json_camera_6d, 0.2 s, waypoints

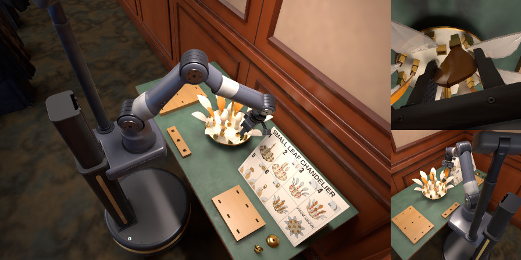R 240 2 1192, -19 46 87, -74 51 -44, 48. Base. Camera 1096, 1 -63 -78
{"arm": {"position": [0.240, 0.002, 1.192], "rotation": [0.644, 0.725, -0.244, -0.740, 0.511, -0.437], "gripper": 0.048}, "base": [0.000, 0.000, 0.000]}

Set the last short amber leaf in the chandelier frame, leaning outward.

{"arm": {"position": [0.235, -0.038, 1.225], "rotation": [0.502, 0.805, -0.318, -0.853, 0.398, -0.338], "gripper": 0.030}, "base": [0.000, 0.000, 0.000]}
